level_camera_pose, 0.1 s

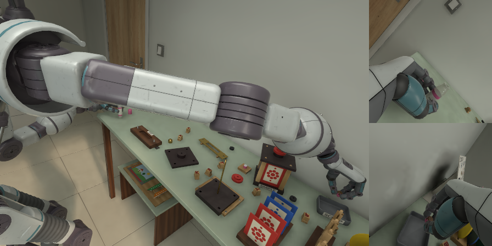R 659 533 551, 20 98 1, 84 -16 -52, 7, tips 22 42 153, 34 70 155, 9 68 154. L -379 592 1212, 92 17 -35, -36 -1 -93, 20, tips 22 -37 153, 34 -78 154, 9 -78 154. Base. Camera 649, 5 47 88, 99 -10 0
R665633388520598501584484448007t500500500i500500500m500500500 L405648553592517465464499407020t500500500i500500500m500500500 B500500500

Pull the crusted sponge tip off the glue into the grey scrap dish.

R668640388520598501584484448000t502510497i498493497m500497499 L405648553592517465465499406006t501475492i498514495m499513495
